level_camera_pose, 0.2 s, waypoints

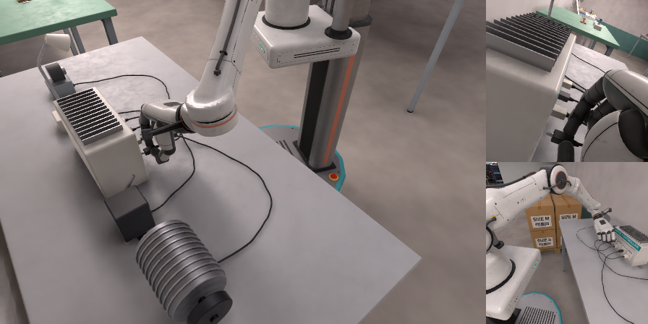R -230 557 584, -34 94 3, -52 -21 83, 0, tips 24 51 154, 26 81 156, 9 64 89, -15 61 80, -31 59 72. Base. Camera 1457, 0 71 70, 100 0 0
R443639396466594503448479583000t500500500i500500500m500500500r500500500l500500500 B500500500

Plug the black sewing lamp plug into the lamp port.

R441639395466594503448479583000t501509496i501491496l501500500
